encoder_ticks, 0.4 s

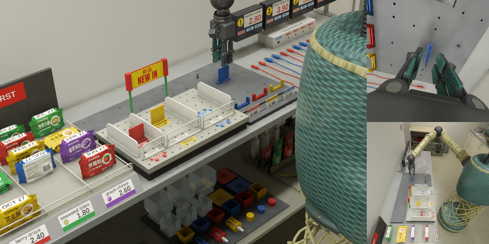R joints 125 39 42 103 -66 -63 -41, 747 -232 71, -1 1 -100, 100 -4 -1, 32. Torso joints 613. Camera -570 1155 975, 64 -57 -52, -68 -73 -4
3472,2487,2525,3223,1299,1336,1584,32,613

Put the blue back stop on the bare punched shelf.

3461,2489,2520,3220,1286,1346,1585,32,613
